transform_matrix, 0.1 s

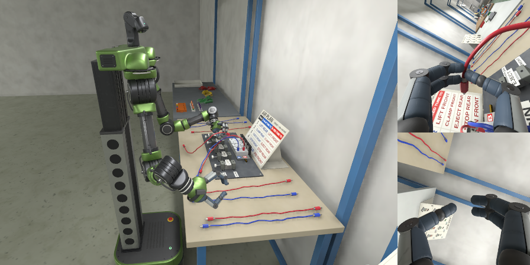R 406 -611 281, 97 18 -17, 8 42 91, 23, tips 0 -21 129, 12 20 131, -12 20 130. L 539 18 220, 30 -95 2, -38 -14 -92, 2, tips 0 10 129, 12 -8 131, -12 -10 130. Base. Camera 229 -1274 804, 10 91 -40, 99 -11 0
right matrix: -0.237 0.079 0.968 0.406 0.891 0.415 0.185 -0.611 -0.388 0.906 -0.169 0.281; gripper: 0.023; thumb: 0.000 -0.021 0.129; index: 0.012 0.020 0.131; middle: -0.012 0.020 0.130
left matrix: -0.877 -0.376 0.298 0.539 -0.266 -0.137 -0.954 0.018 0.400 -0.916 0.020 0.220; gripper: 0.002; thumb: 0.000 0.010 0.129; index: 0.012 -0.008 0.131; middle: -0.012 -0.010 0.130
base: 0.000 0.000 0.000

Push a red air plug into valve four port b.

right matrix: -0.237 0.079 0.968 0.406 0.891 0.415 0.184 -0.611 -0.387 0.906 -0.169 0.281; gripper: 0.024; index: 0.012 0.020 0.130
left matrix: -0.782 -0.489 0.386 0.575 -0.292 -0.260 -0.920 0.045 0.550 -0.833 0.060 0.222; gripper: 0.000; thumb: 0.000 0.007 0.127; index: 0.012 -0.004 0.129; middle: -0.012 -0.008 0.129
